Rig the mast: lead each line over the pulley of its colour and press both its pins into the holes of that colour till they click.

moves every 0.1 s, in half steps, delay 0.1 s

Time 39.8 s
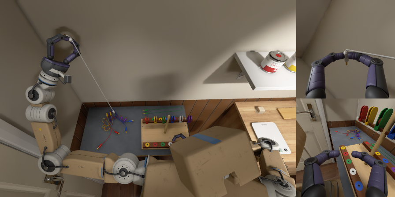C556 R528715315409529528529500596027t500478630i500522631e649699302 L429576360555439557536579550004t500512629i500491629e401662281

hold
hold
hold
hold
hold
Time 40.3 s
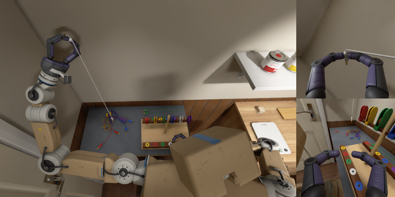C556 R528715315409529528529500596027t500478630i500522631e649699302 L429576360555439557536579550004t500512629i500491629e401662281

hold
hold
hold
hold
hold
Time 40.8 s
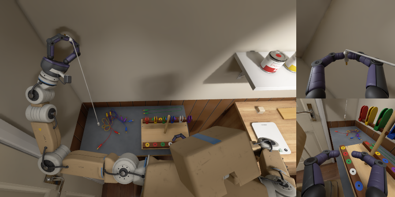C556 R528715315409529528529500596027t500478630i500522631e649699302 L429576360555439557536579550004t500512629i500491629e401662281

hold
hold
hold
hold
hold
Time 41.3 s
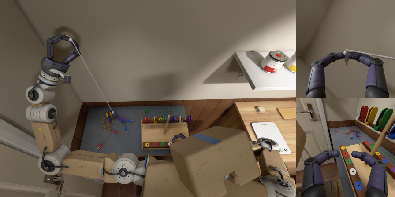C556 R528715315409529528529500596027t500478630i500522631e649699302 L429576360555439557536579550004t500512629i500491629e401662281

hold
hold
hold
hold
hold
